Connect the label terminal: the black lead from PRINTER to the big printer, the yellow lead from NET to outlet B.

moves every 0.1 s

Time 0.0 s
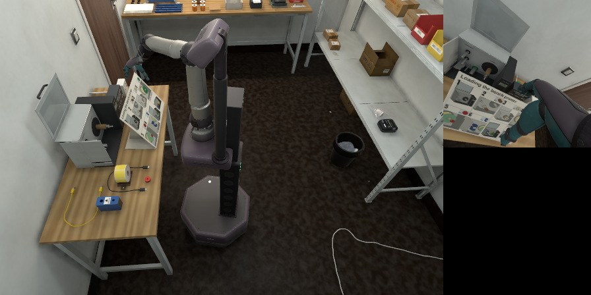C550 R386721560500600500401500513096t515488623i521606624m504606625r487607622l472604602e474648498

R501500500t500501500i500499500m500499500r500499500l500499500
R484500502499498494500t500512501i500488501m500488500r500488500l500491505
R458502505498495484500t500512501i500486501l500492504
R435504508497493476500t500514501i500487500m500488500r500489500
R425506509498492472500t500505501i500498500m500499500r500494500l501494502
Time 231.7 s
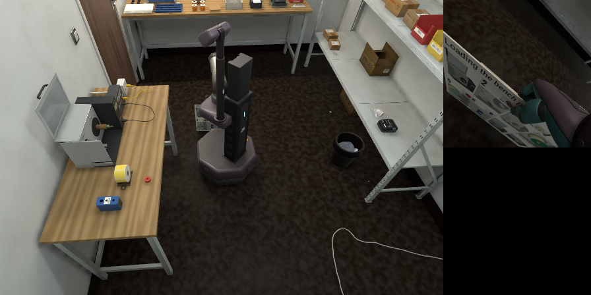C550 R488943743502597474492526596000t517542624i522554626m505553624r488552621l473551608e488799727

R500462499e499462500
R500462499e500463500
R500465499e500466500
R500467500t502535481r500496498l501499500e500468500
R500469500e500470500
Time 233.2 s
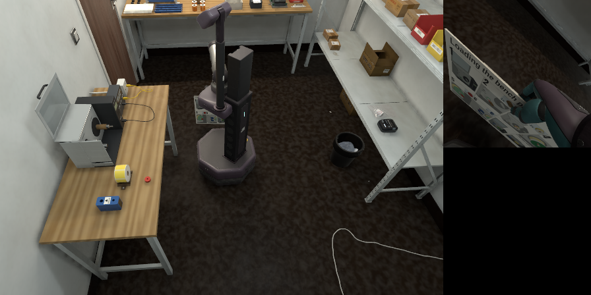C550 R488918743502596474492526596000t516543624i520555626m504553624r488551620l473551609e487774727

R501471499
R500444499
R500420501
R500415500
R500414500
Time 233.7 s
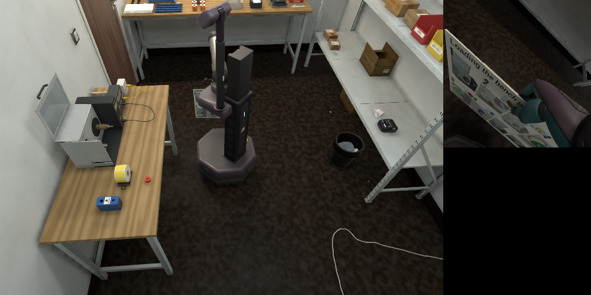C550 R488894743502597474492526596000t516543624i520555626m504553624r488551620l473551609e488753724

R500414499
R500414499
R500414499
R500414499t501534482r500498499l500499500
R500414499
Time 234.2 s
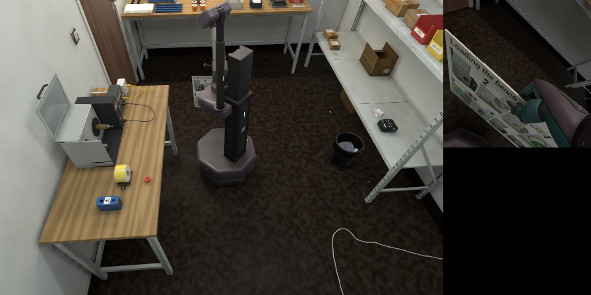C550 R488859743502597474492526596000t516543624i520555626m504553624r487551620l473551609e493721706

R500414499
R500415500
R501414500
R501414500
R500414500500500500500
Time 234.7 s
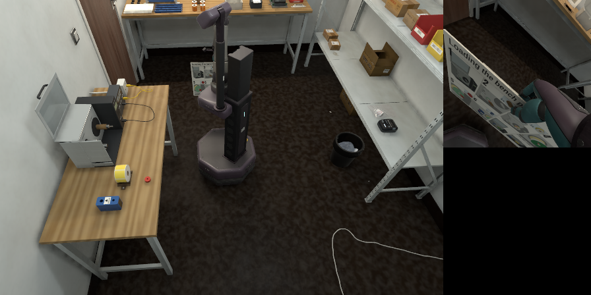C550 R488824743502597474492526596000t516543624i520555626m504553625r487551621l473550609e500699678

R500414500
R500414500
R500414500i499475487l500499500
R500414501
R500413501
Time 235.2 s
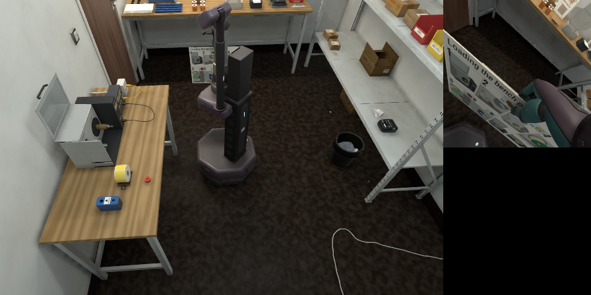C550 R488789743502597475492525596000t516542624i521555626m504553625r487552621l472550609e501692653

R500413501
R500413501
R500414501
R500414501
R500414500
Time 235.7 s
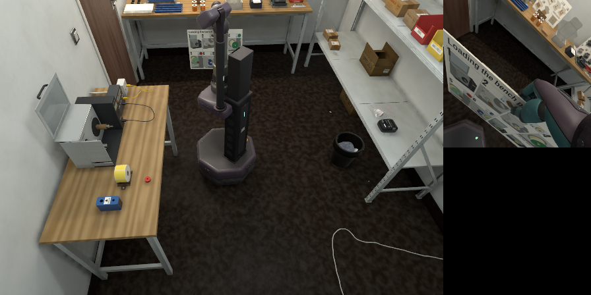C550 R488754743502597475492525596000t516542624i521555626m504553625r487552621l472550609e500691642

R500418500t500534481l501500500
R500441500
hold
hold
hold
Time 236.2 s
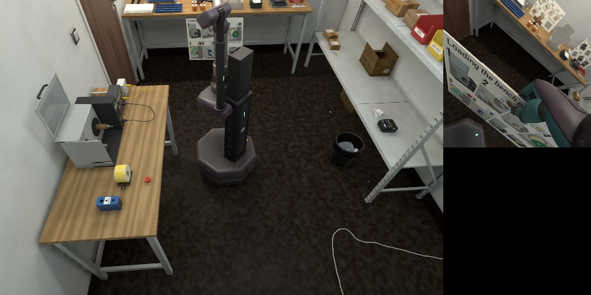C550 R488736743502597474492526596000t516542624i521555626m504553625r487552621l473550609e500691643

hold
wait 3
R501499501
hold
hold
hold
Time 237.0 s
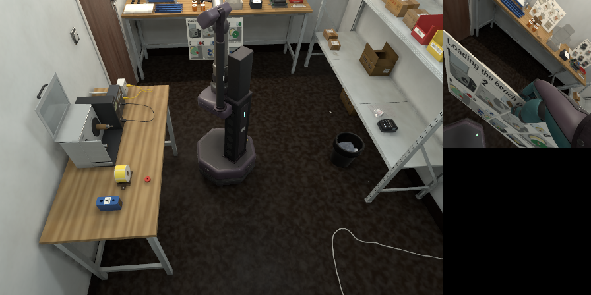C550 R488736743502597474492526596000t516542624i521555626m504553625r487552621l473550609e500691643

hold
B500501502
Rt500533482l499499499 B500504508
B499509517
B498514527
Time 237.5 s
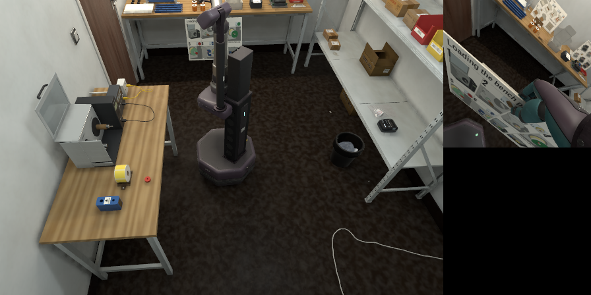C550 R485736742503597474490526596000t516542624i521555626m504553625r487552621l472549608e499691642

B497519537
B497523546
R500498498 B496527553
B496530560
B495533567
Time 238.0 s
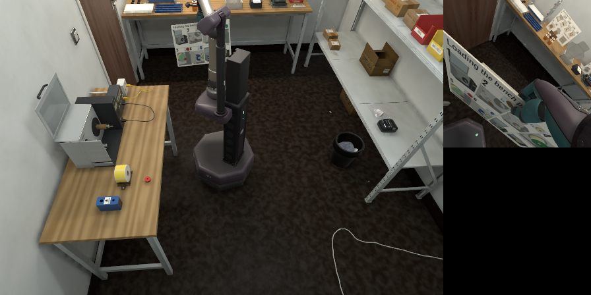C550 R464736727507597475476526594000t516542624i521555626m504553625r487552621l472550608e492691628

Rr501498499l502500500 B494536573
B493539577
B493541581
B493542584
B493542585
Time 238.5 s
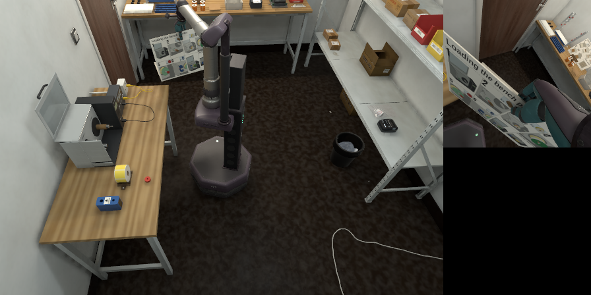C550 R428736688514597478449526582000t516542624i521555626m504553625r488552621l473550608e485691604

B493542585
B492542585
B493541583
Ri498474486l499499500 B493540580
B494538576
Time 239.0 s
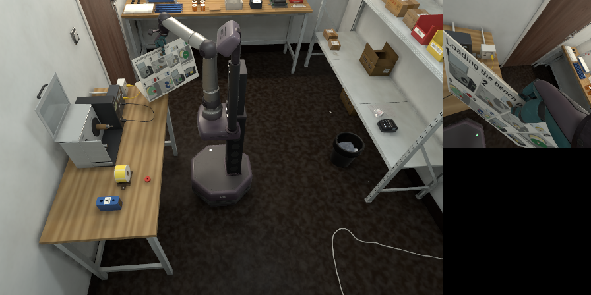C550 R406736640520597483427526563000t516542624i521555626m504553625r488552621l473550609e485691577

B494535571
B495532564
B496529557
B497525550
B497521542
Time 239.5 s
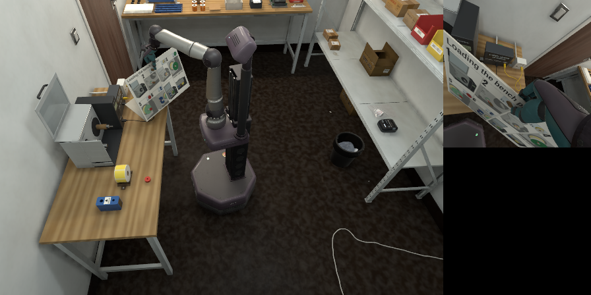C550 R400736604523597488415526546000t516542624i521554626m504553625r488552621l472550609e490691558

B498517534
B498512524
B499507514
hold
hold
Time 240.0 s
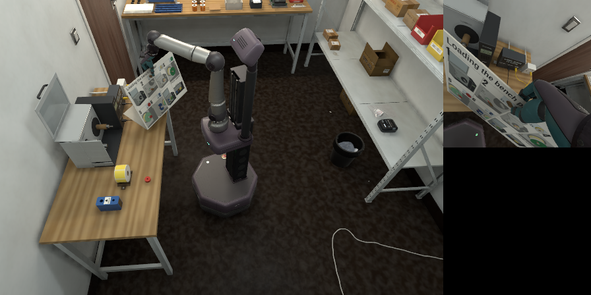C550 R399736588524597490411526538000t516542624i521554626m504553625r488552621l472550609e494691552

Rt499532482r500498500l501499500
hold
hold
R496498489499492500500
R490498478499484500500r500497499l501499499
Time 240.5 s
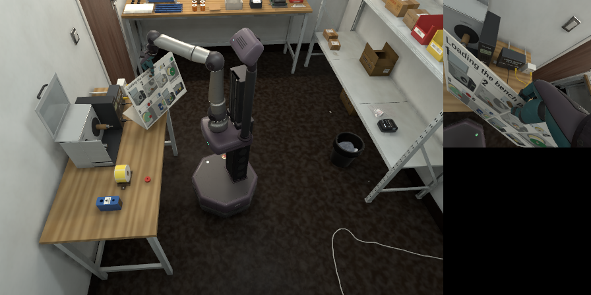C550 R399736588524597490411526538000t515542624i521554625m504553625r488552621l472550609e493691552

R486498468499478500500
R484499465499476500500
R485499465498475500500
R485501465498475500500
R486509467498477500500
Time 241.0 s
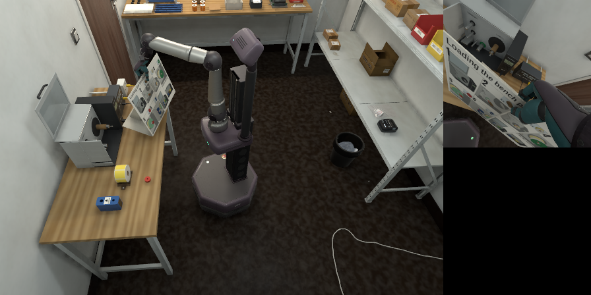C550 R393736574526596497404526505000t515542624i521554625m504553624r487551621l473549608e490691553

R487518469498479500500
R491529479498486500500
R496535489499492500500
R500535497t500532483r501496499
R501530500
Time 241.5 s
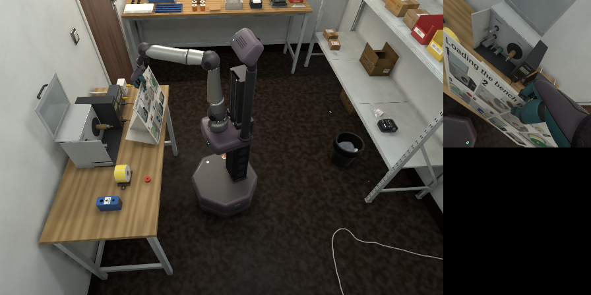C550 R389746566527596500405527486000t515542624i521554625m504553624r487551621l473549608e487691554

R501519501
hold
hold
hold
hold
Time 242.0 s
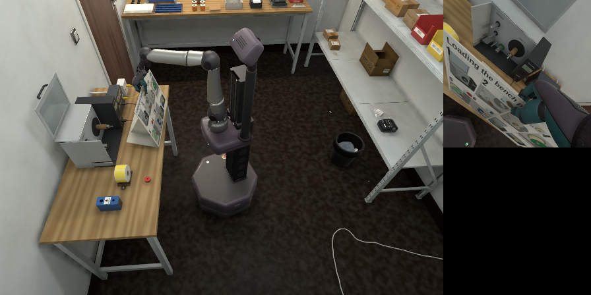C550 R389752566527596501405527485000t515542624i521554625m504553624r487551622l473549608e487691554

R501499500
R501500500r501496498
R500505500
R497510501500499499500
R491512501500499497500
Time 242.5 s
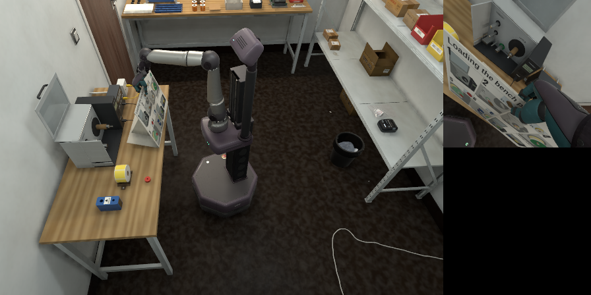C550 R389754566527596501405527485000t515542624i521554625m504553624r488551622l473549608e487691555

R485511501500499494500
R481508500500500492500
R481507500500500492500
R487504500
R494502500500500497500
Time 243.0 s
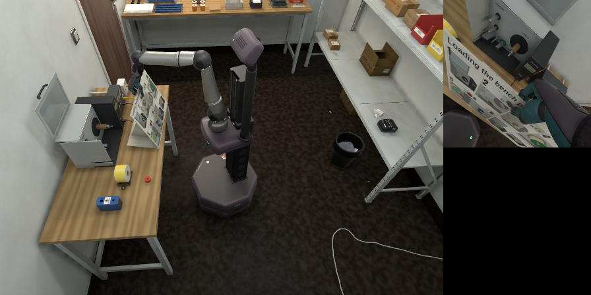C550 R382758566536593501408536485000t515542624i521554625m504553624r488550621l473549608e476693559

hold
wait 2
Rt499517493i499486494m500496498r500498499
Rt501500500i500499500m500499500r500499500
Rt500498500i500502500m500502500r500502500l500502500
Rt500497500i500504500m500505500r500505500l499505500
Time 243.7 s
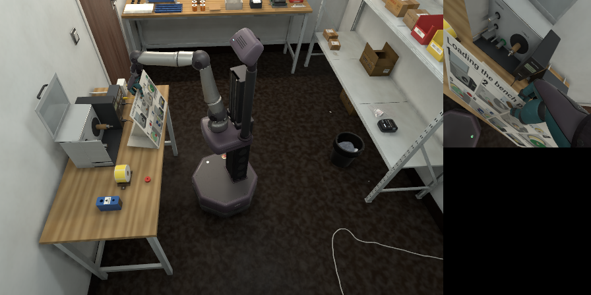C550 R382758566537593501408537485000t516540625i521555626m504553625r488551622l473549608e475694559

Rt499490499i500512500m500512500r499512500l498514501
Rt499480499i500518499m500518500r500521500l499521501
Rt499484500m500514501r500516500
Ri500508500r501510500l500512500
Rr500503500l501506500
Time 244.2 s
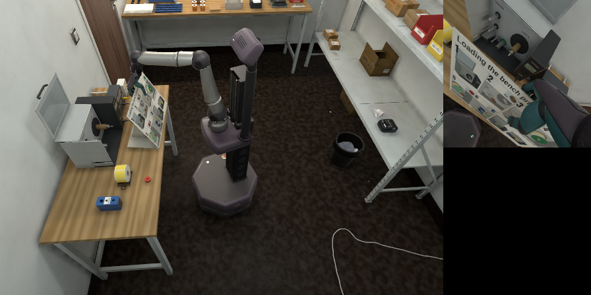C550 R382758566537593501408537485037t515521624i521574625m504572625r488572622l472572609e475694559

hold
Ri500498500
hold
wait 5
R495500500500500497500t500489500i500511500m500512500r500512500l500512500
R488501500500500495500t500485500i500515500m500516500r500514500l500515500
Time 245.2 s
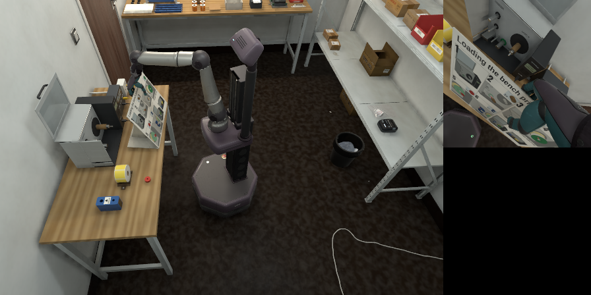C550 R382758566537593501408537485042t515518625i521575626m504575626r487576622l473578610e474694559

R481501500501500493500r500513500l500512499
R479499500501500493500
R477488500502503494500m500501500
R475475500502505495500
R474461500503508497500
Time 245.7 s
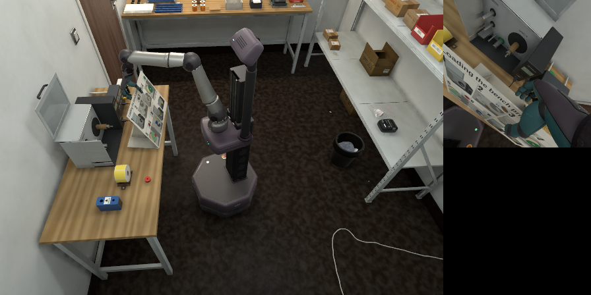C550 R373755566546589502412546488067t515505625i521588626m504588626r487588622l473590609e461699562

R478452500504509499500
R495445501503508500500
R516440502503506500500
R537438503
R548442503
